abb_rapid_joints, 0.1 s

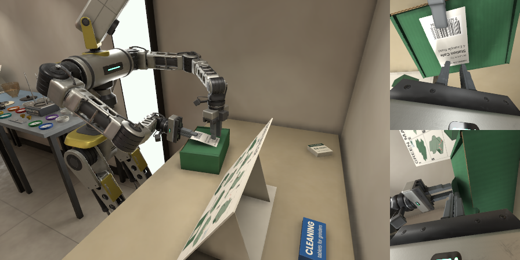R joints 54 2 -109 99 -25 -108 15, 424 46 111, 98 -7 -17, -17 -1 -98, 0. L joints 86 15 -97 70 90 -81 33, 517 54 120, -1 0 -100, 39 92 0, 24. Torso joints 422. Base. Camera 725 -754 548, -31 84 -43, 94 33 -4
T_ROB_R: MoveAbsJ [54.3,1.7,-109.4,98.7,-24.6,-108.4,14.5], vmax, fine, tool0;
T_ROB_R: g_MoveTo 0.1;
T_ROB_L: MoveAbsJ [86.2,14.7,-97.2,70.3,89.6,-81.2,33.1], vmax, fine, tool0;
T_ROB_L: g_MoveTo 23.9;
Set_torso [422.3];
Set_base [0.0,0.0,0.0];

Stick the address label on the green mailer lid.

T_ROB_R: MoveAbsJ [53.4,1.5,-110.0,98.0,-25.3,-108.4,15.1], vmax, fine, tool0;
T_ROB_R: g_MoveTo 0.0;
T_ROB_L: MoveAbsJ [84.1,13.9,-97.8,68.7,88.1,-79.4,32.5], vmax, fine, tool0;
